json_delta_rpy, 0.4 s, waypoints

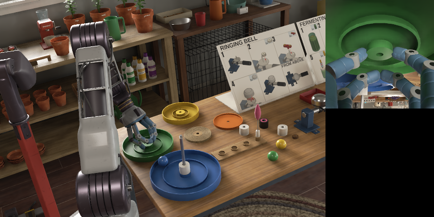R 706 240 29, 0 -59 -81, 100 0 0, 34, tips 18 -25 146, 18 25 146, -18 7 141, -18 -7 141. Base. Camera -135 -679 835, 63 62 -48, 65 -75 -12

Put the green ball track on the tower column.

{"arm": {"position": {"x": -4.2, "y": -13.8, "z": 41.9}, "rotation": {"roll": 0.8, "pitch": 0.1, "yaw": 0.0}, "grip": 0.16, "thumb": {"thumb_x": 0.0, "thumb_y": 12.2, "thumb_z": -3.0}, "index": {"index_x": 0.0, "index_y": -17.9, "index_z": -4.9}, "middle": {"middle_x": 0.0, "middle_y": 2.0, "middle_z": 1.2}, "ring": {"ring_x": 0.0, "ring_y": -2.0, "ring_z": 1.6}}, "base": {"forward": -0.2, "left": -0.2, "turn_left": 0.0}}
